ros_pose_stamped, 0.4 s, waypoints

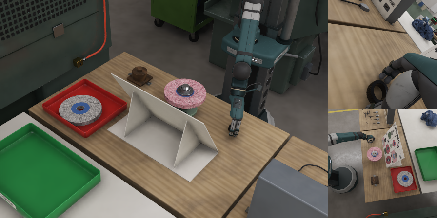R 704 292 16, 0 0 -100, 92 40 0, 58, tips 15 10 125, 21 83 125, 4 83 125. Base. Camera 1902 752 1180, -62 -43 -65, -59 81 4
pose: {position: {x: 0.7043, y: 0.2924, z: 0.0159}, orientation: {x: -0.549, y: -0.836, z: 0.002, w: 0.000}}
gripper: {position: 0.0581}
thumb: {thumb_x: 0.0150, thumb_y: 0.0099, thumb_z: 0.1246}
index: {index_x: 0.0209, index_y: 0.0830, index_z: 0.1253}
middle: {middle_x: 0.0037, middle_y: 0.0830, middle_z: 0.1253}
base: {forward: 0.0000, left: 0.0000, turn_left: 0.000}

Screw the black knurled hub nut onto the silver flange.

pose: {position: {x: 0.7042, y: 0.2924, z: 0.0160}, orientation: {x: -0.549, y: -0.836, z: 0.002, w: 0.000}}
gripper: {position: 0.0327}
thumb: {thumb_x: 0.0150, thumb_y: 0.0230, thumb_z: 0.1246}
index: {index_x: 0.0208, index_y: 0.0696, index_z: 0.1253}
middle: {middle_x: 0.0037, middle_y: 0.0697, middle_z: 0.1253}
